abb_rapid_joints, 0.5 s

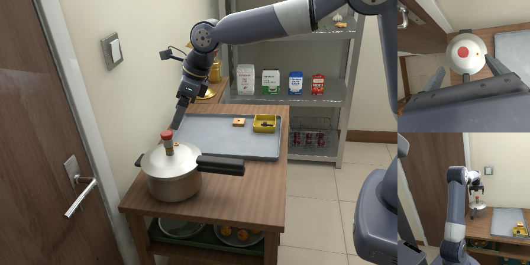R joints -12 32 68 8 54 162, 631 149 1095, 40 20 -90, 45 -89 0, 98. Torso joints 505. Base. Camera 167 746 1486, 48 -71 -52, -86 -51 -10
MoveAbsJ [-12.2,32.0,68.3,7.7,54.2,162.4], vmax, fine, tool0;
g_MoveTo 98.1;
Set_torso [504.8];
Set_base [0.0,0.0,0.0];

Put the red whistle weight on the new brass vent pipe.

MoveAbsJ [-11.4,24.7,70.8,7.6,59.2,162.5], vmax, fine, tool0;
g_MoveTo 109.7;
Set_base [0.1,-0.1,0.0];
